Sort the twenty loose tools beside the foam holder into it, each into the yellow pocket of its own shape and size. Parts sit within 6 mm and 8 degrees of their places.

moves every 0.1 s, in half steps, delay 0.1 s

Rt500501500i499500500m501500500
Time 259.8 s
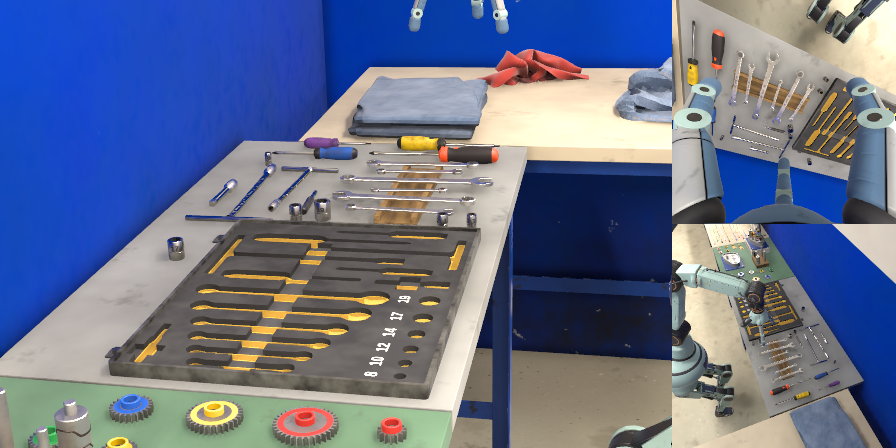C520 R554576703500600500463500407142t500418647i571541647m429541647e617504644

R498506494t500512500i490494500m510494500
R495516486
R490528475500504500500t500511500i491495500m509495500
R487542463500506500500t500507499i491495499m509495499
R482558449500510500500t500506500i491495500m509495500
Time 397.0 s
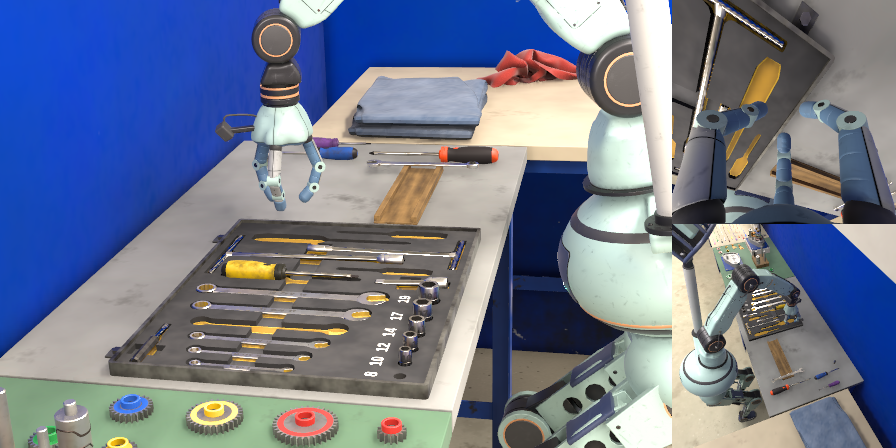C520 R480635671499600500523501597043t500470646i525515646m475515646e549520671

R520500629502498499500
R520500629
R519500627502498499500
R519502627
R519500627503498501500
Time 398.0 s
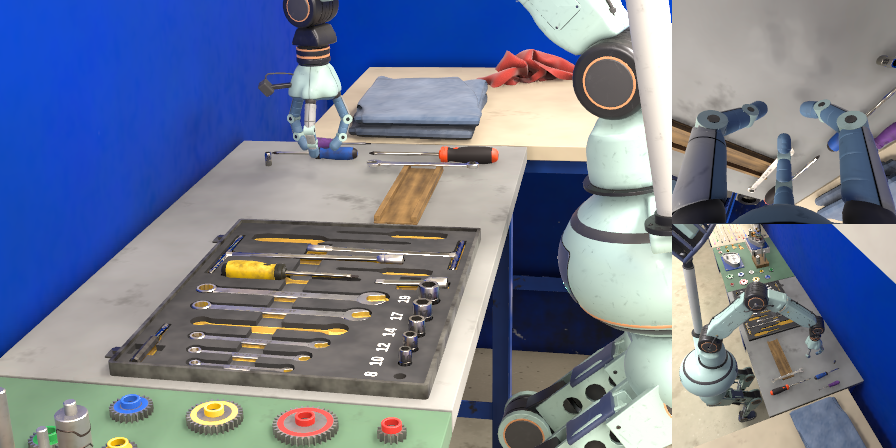C520 R491635741499600500519500598044t500470647i525515646m474515646e551526699

R517502614
R515506601
R511510570503498501500
R507512546
R502506521
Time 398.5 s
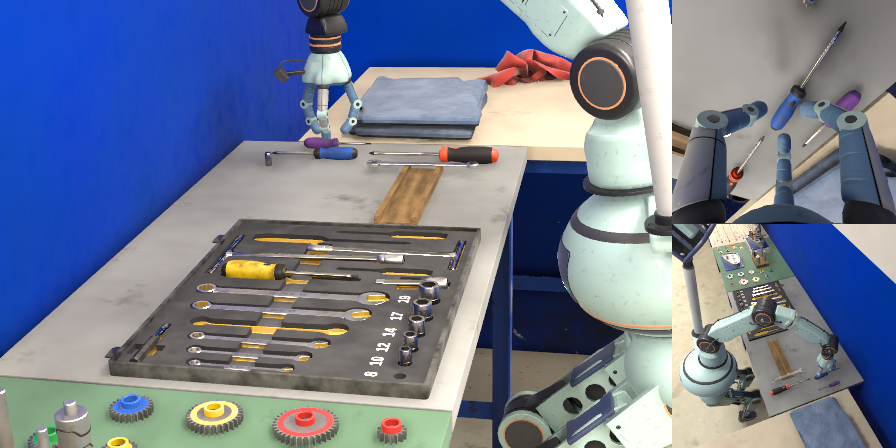C520 R496637771499600500518501598044t500470647i525515646m474515646e550538715

hold
hold
hold
R500512500
R500524500
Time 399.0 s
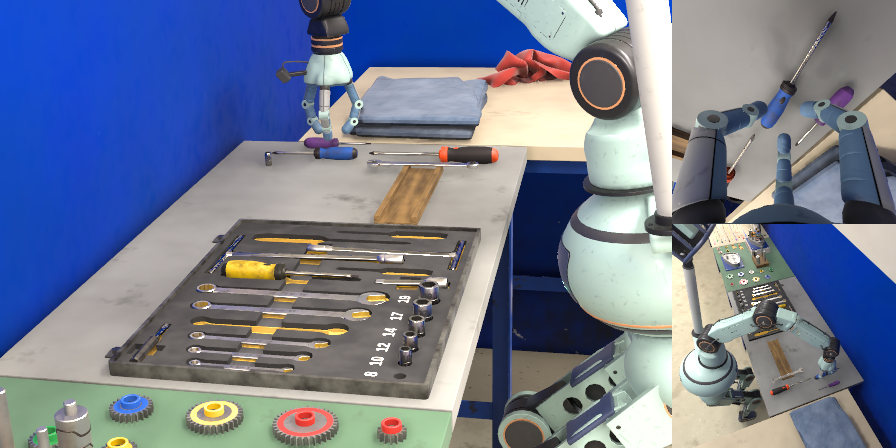C520 R496637773499600500517500598044t500470647i525515646m474515646e550538716

R499530498
R499534498
R499530498
R500522500t500506500i495497500m505497500
R500512500t500512500i490494500m510494500
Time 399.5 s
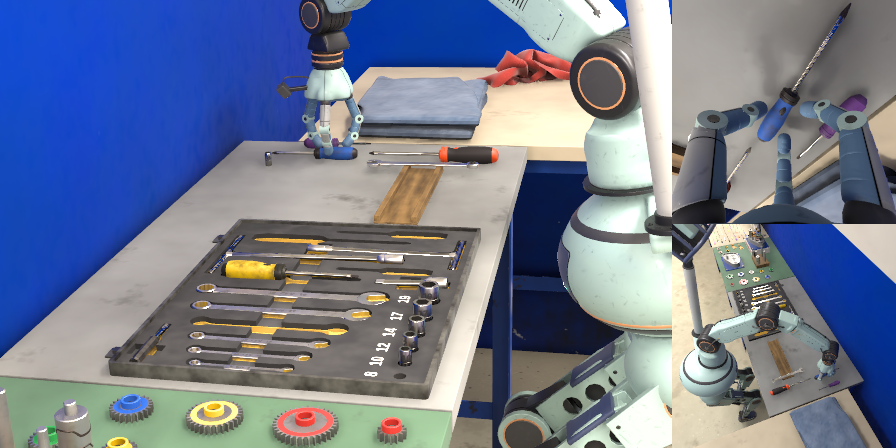C520 R496645773499600500518500598044t500470647i525515646m474515646e549541717

R500506500t500512500i490494500
Rt500505500m507496500
Rt500509495i490493494m509494494
Rt500518490i480486486m520487487
Rt500526485i473482479m526482480
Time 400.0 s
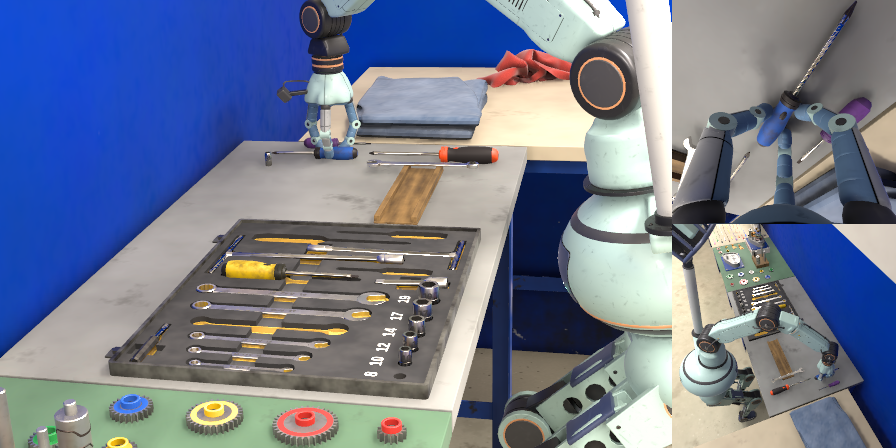C520 R496647773499600500517500598029t500477648i518512647m482512647e548542718

Rt500524486i476484482m523484483
Rt500526486i479483484m519483486
R500498500t500526486i484482486m512483489
R500484500m511482490
R501468494
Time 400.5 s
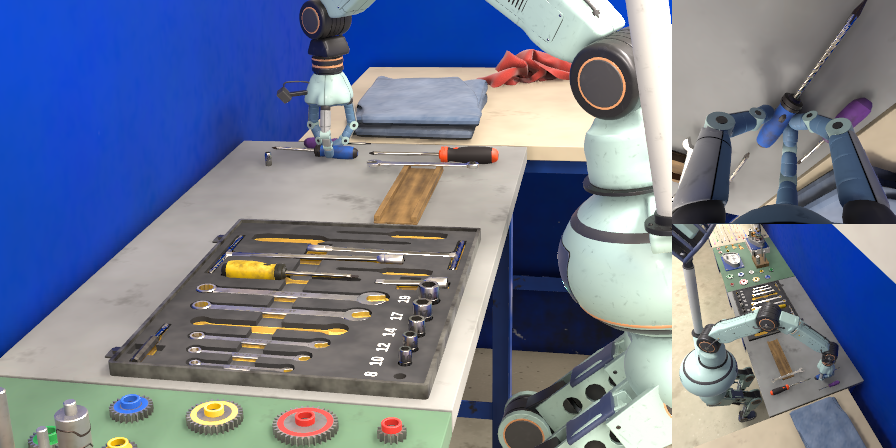C520 R496647773499600500517500598016t500478646i507512642m495512641e548542718

R508452476
R514444449t500525487i485481486m511481489
R523454417
R529472390499502498500
R535486374i485480485m510480489
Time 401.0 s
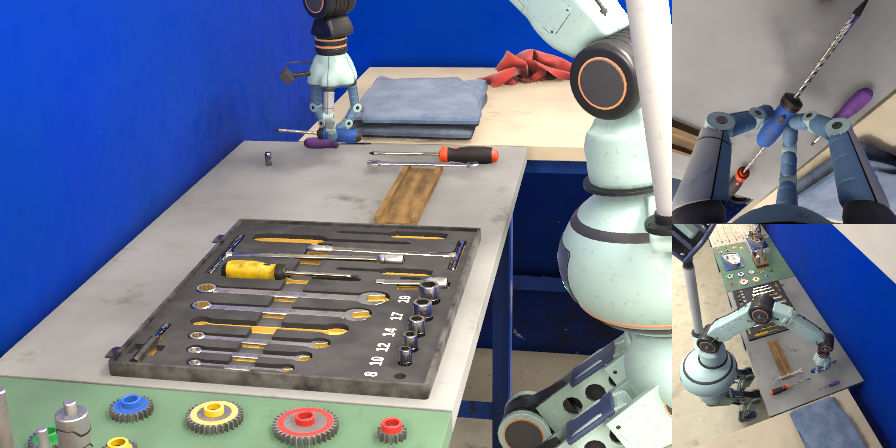C520 R499636762499600501518500598016t500478646i507511642m495511641e553530709

R536496371499502498500
R536500371
R535500374499502498500
R536500371
R534500375498502501500t500526486i486480485m509480489
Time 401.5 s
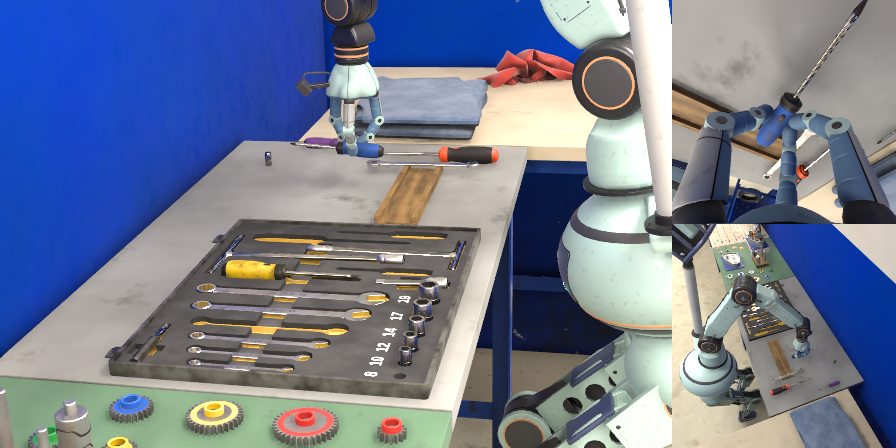C520 R508634728500600501519499598016t500478646i507511642m495511641e562514690

R534498373
R536498371497502499500
R536500371499502498500i486480486m508480490
R533500371499504498500
R533500371
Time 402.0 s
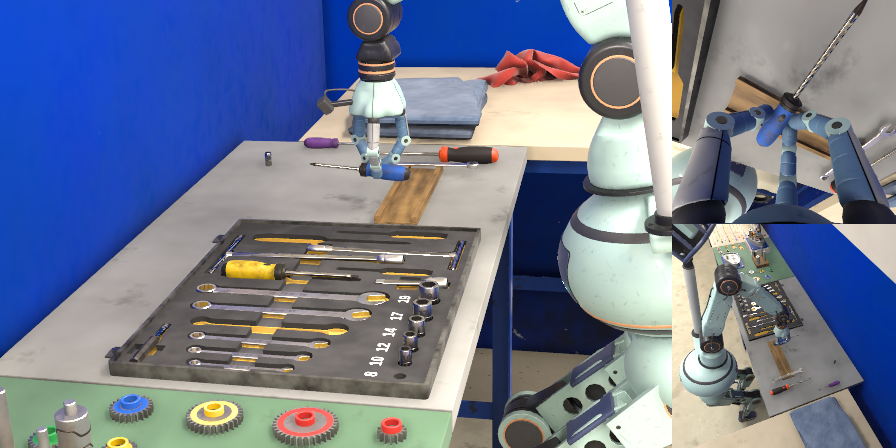C520 R518634693499600501521499598015t500478646i507511642m495511641e573506676

R534502375497502499500
R530508388t500527486i487480486m507479490
R526514403
R518520430497502499500
R509522460
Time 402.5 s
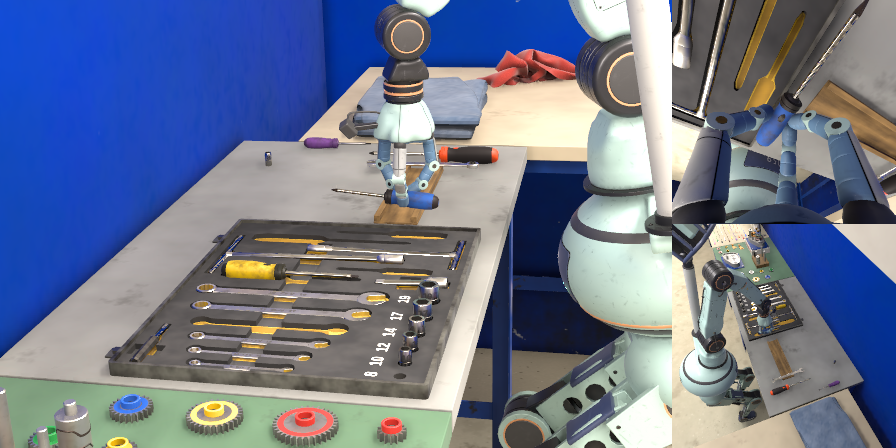C520 R526636662499600501523499597015t500478646i507511642m495511641e578504669

R502514482
Ri488479486m506479490
hold
R498500501
Rm505479491
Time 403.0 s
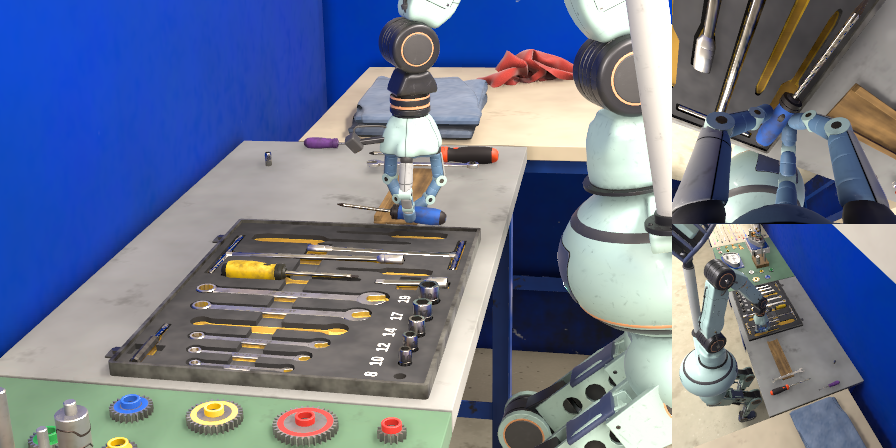C520 R528639656499600500524500597015t500477646i507510642m495510641e576505668

hold
R498508501498498497500
R497522502499496491500
R497528502498498489500
R498522501t500528485i489479487m504479492
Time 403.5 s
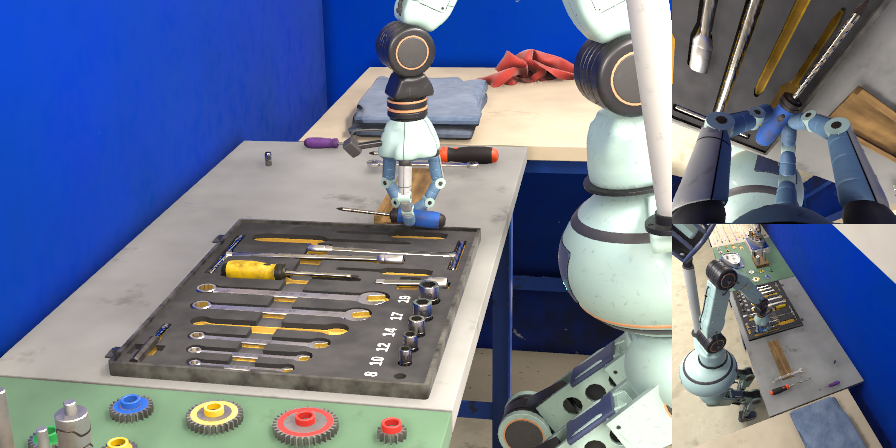C520 R527641656502600499522500598015t500477646i507510642m495510641e572506667

R501512502t500515493i493491494m503490496
R503508501t500500501i499500500m501500500
R500506500t500498500i502501500m498501500
Rt500496500i504502500m496502500
Rt500495499i510503501m491503502
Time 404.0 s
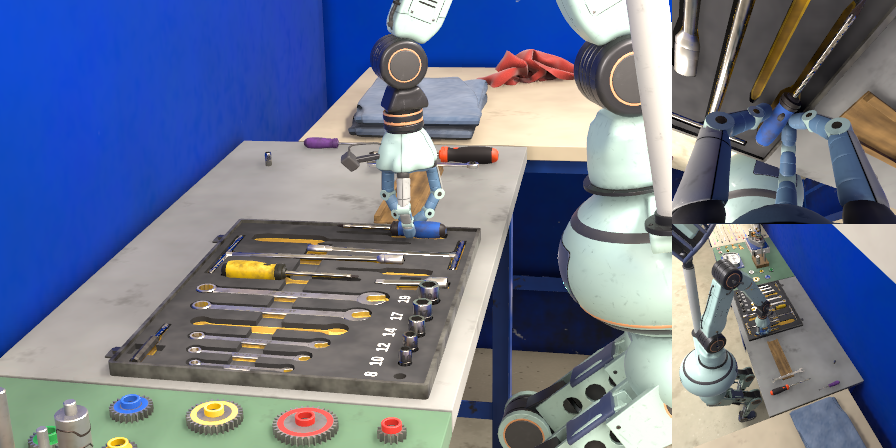C520 R528645656505600498522500598018t500475647i508511643m494511642e568508667

Ri513503503m487503504
Rt500499500i512502503m488502504
Rt500501500m491501503
R500492500t500502500i507501502m494500502
R500480500i506501502
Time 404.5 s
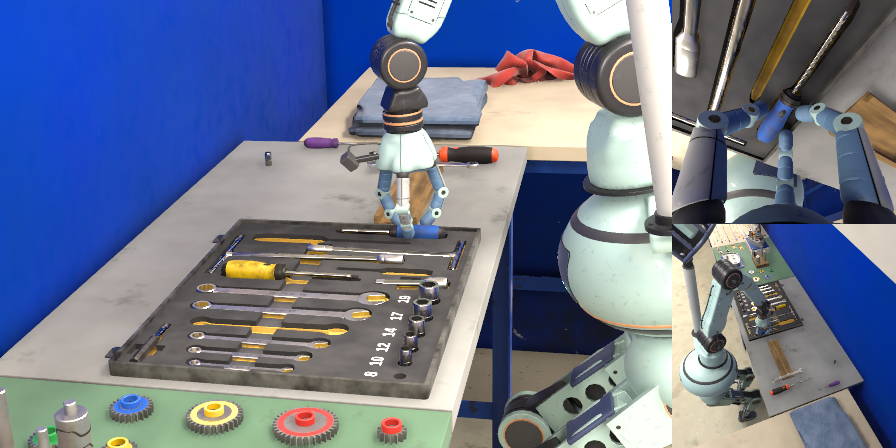C520 R527645656505600498522500598035t500471647i520513645m481514645e568508667

R495466513t500494500i509504501m491504501
R483458536
R471464564i504503500m494503500
R458478591501500502500
R459490610
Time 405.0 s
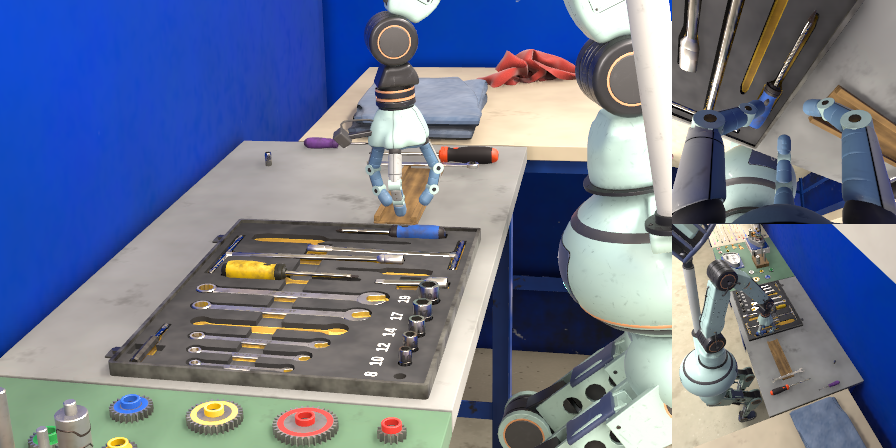C520 R524636664505600498522501598052t500466647i530517647m471517647e574505670

R466496620
R486500621
R508502623502500503500
R529502618
R546500617
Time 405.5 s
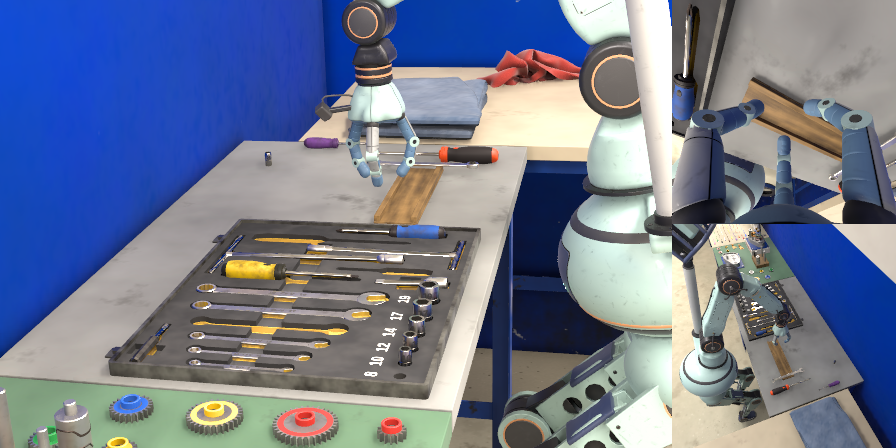C520 R518635696503600498522501598052t500466647i530517647m471517647e570508678

R556500614504500502500
R564502609
R571502604
R573502600503500501500
R575502599
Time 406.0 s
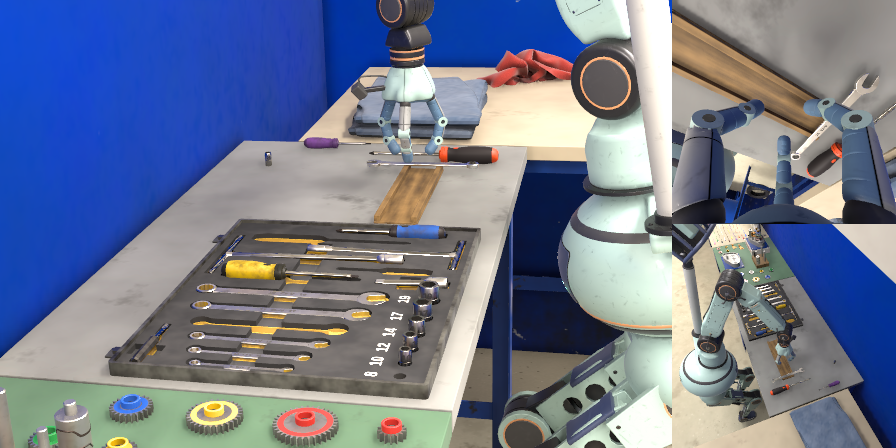C520 R533635726501600499522501598052t500466647i530517647m471517647e574508686

R577502602503500501500
R570502595
R563506585
R549508566
R536510546
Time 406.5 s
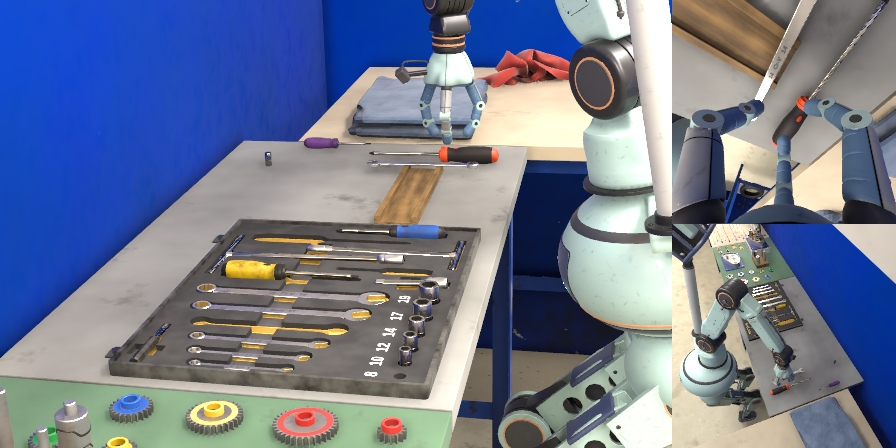C520 R552635752500600500522500598052t500466647i530517647m471517647e577510697

R519508524501500502500
hold
R501500502
hold
hold
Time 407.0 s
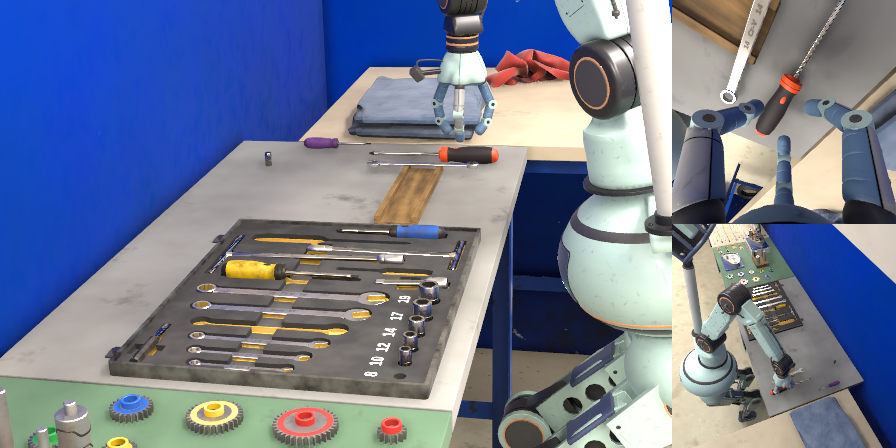C520 R557637758499600500522500598052t500466647i530517647m471517647e577511702

R500512500
R500524500
R500532500
R500534500502498499500
R500530500
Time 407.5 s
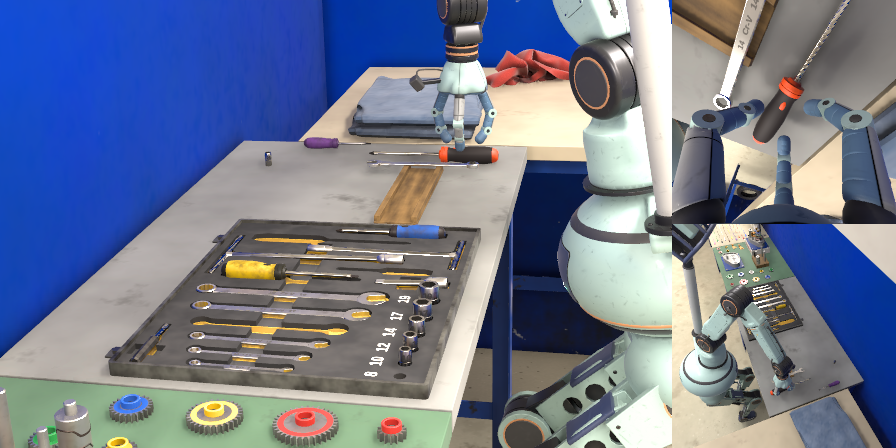C520 R557642759499600500522500598052t500466647i530517647m471517647e576513704

R500522500500500500500t500506500i495497500m505497500
R500512500t500512500i490494500m510494500
R500506500t500512500i490494500m510494500
Rt500503500
Rt500508496i490493495m510493495
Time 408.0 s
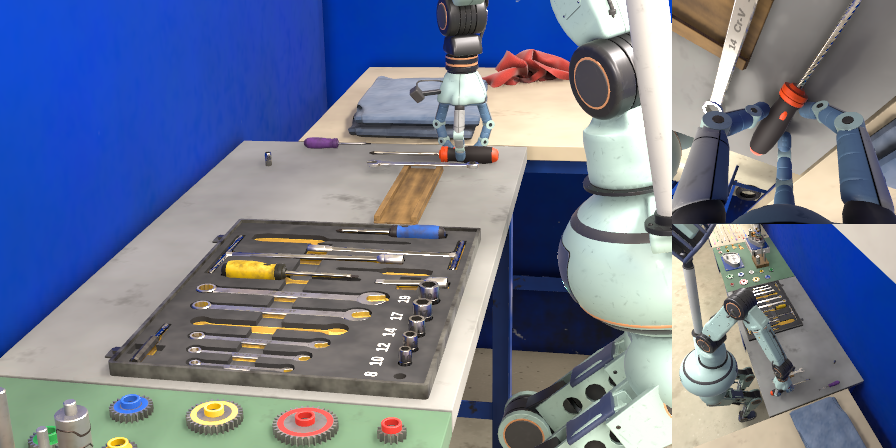C520 R557646759500600500521500598039t500473648i523515647m477514648e574515708

Rt500518491i479486487m521486487
Rt500526486i473482480m527482480
Rt500526486i478483484m522483484
Rt500529485i485482489m515482489
R500496500t500528487i493481494m507481493
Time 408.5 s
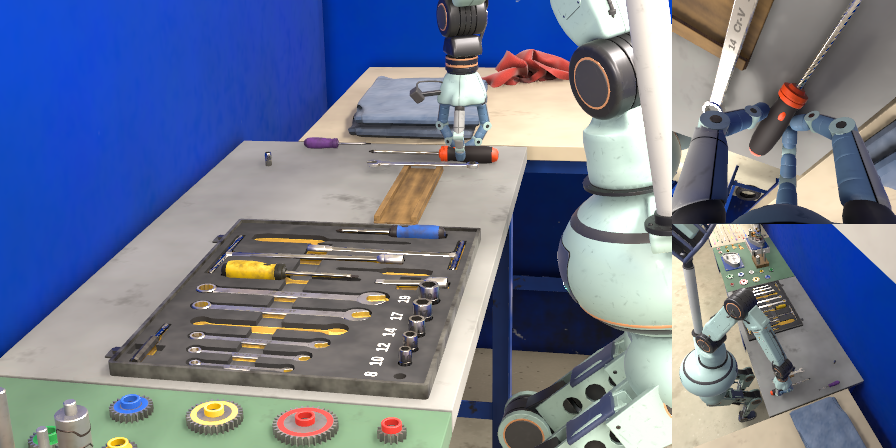C520 R557647759500600500521500598021t500473646i507513640m493513640e574516708

R500484500i487484490m513484490
R498470497t500527487m514484488
R489454483500492500500
R477444467500482500500
R461452447499462498500
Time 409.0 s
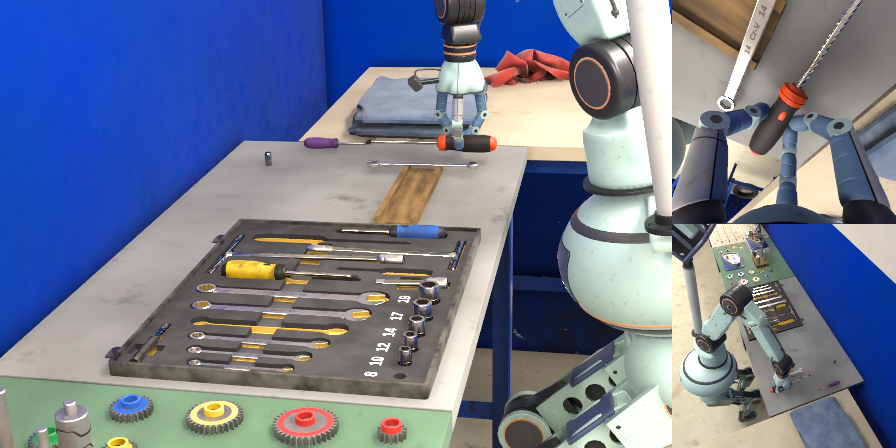C520 R556639756499600501517499599021t500473646i506513641m493512641e576513703

R451470432499444498500i487483488m514483488
R445486423500436500500
R444494422498432501500
R444498425498434501500
R443500423498432501500
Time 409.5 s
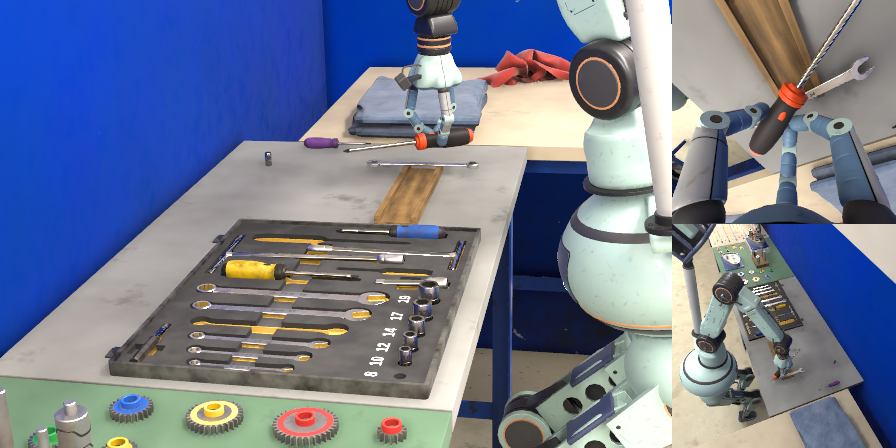C520 R542633737500600501463499593021t500473646i506512641m493512641e577507689

R444500422498432501500
R445498423498434501500
R444500425500434500500
R444500425499434498500
R443500423497432499500
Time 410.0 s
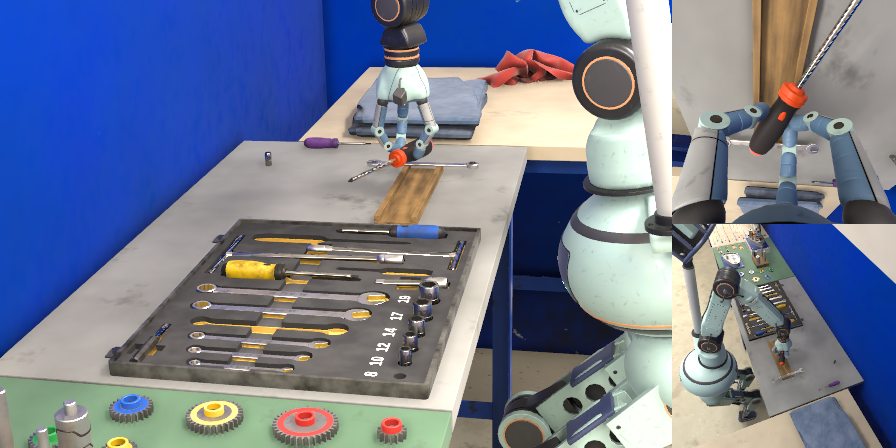C520 R527633716500600501415499553021t500473646i506512641m493512641e575506682

R444500422498434501500
R445500423498436501500
R445498423498434501500
R444500422498432501500
R444500425498434501500
